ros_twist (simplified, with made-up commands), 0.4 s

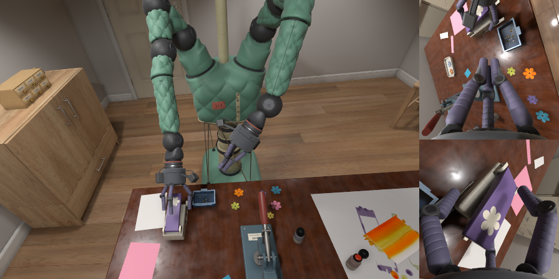R 701 -222 50, 76 -2 -65, 65 -1 76, 94. L 624 -43 177, 33 -63 -71, -93 -9 -35, 7. Camera 1111 -36 732, -75 -6 -66, 1 100 -10

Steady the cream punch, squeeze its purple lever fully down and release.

right_twist: {linear: {x: 0.049, y: 0.000, z: 0.016}, angular: {x: 0.00, y: 0.19, z: 0.02}}
right_gripper: {position: 0.094}
left_twist: {linear: {x: 0.000, y: 0.000, z: 0.000}, angular: {x: 0.00, y: 0.00, z: 0.00}}
left_gripper: {position: 0.009}
